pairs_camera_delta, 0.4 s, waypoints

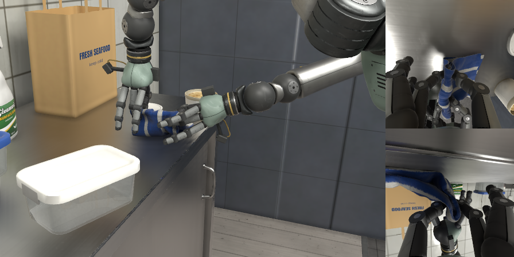R -58 -23 1105, -95 24 18, -7 42 -90, 0, tips 0 -12 145, 23 77 145, 0 6 147, -23 77 145. L -137 -38 1128, -4 89 46, 32 -42 85, 0, tips 0 10 144, 23 -78 145, 0 -8 146, -23 -78 145. Camera 423, 3 -94 -35

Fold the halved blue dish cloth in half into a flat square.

R: position x=-8 y=+29 z=-15 rotation rx=-7.6 ry=+2.2 rz=+1.5 grip=-1 thumb thumb_x=+0 thumb_y=+16 thumb_z=-8 index index_x=+0 index_y=+0 index_z=+0 middle middle_x=+0 middle_y=-25 middle_z=-15 ring ring_x=+0 ring_y=+0 ring_z=+0 | L: position x=-8 y=+29 z=-14 rotation rx=-2.2 ry=-0.7 rz=+0.8 grip=+1 thumb thumb_x=+0 thumb_y=-16 thumb_z=-7 index index_x=+0 index_y=-1 index_z=+0 middle middle_x=+0 middle_y=+22 middle_z=-12 ring ring_x=+0 ring_y=-1 ring_z=+0
